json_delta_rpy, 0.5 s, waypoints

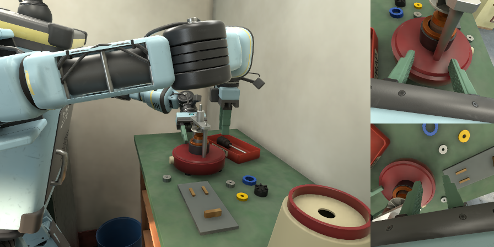R 517 -68 165, 0 0 -100, -22 -97 0, 36. L 488 105 66, -7 -89 -45, -100 8 0, 59. Base. Camera 221 -726 399, 25 92 -30, 97 -25 3

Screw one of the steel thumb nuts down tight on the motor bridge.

{"right": {"position": {"x": 14.9, "y": -41.4, "z": -96.0}, "rotation": {"roll": 0.3, "pitch": 0.4, "yaw": -9.4}}, "left": {"position": {"x": -0.7, "y": 0.9, "z": -8.6}, "rotation": {"roll": 1.1, "pitch": -0.5, "yaw": -0.1}}, "base": {"forward": 0.0, "left": 0.1, "turn_left": 0.0}}
